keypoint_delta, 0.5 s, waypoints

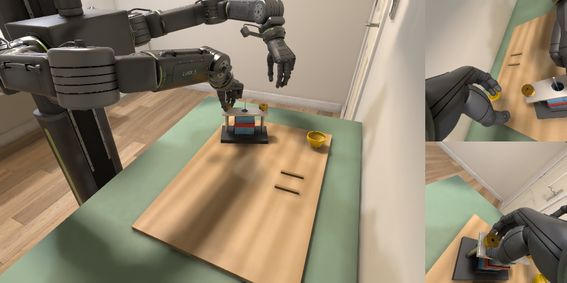R 32 356 712, 4 99 9, 47 -10 87, 18, tips 12 25 104, 20 57 105, 5 54 104, -9 36 47, -18 35 43. L 178 292 737, -1 100 0, -34 0 94, 36, tips 13 -15 104, 20 -63 105, 6 -64 105, -9 -34 56, -18 -33 50. Base. Camera 1261, -2 57 82, 100 4 0

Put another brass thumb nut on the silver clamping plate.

R493502505507498514511502468t505528487i497484495m499488495r500499500l501499501 L500500500502500496499500504t500501500i500499500m500500500r500500500l500500499 B500500500
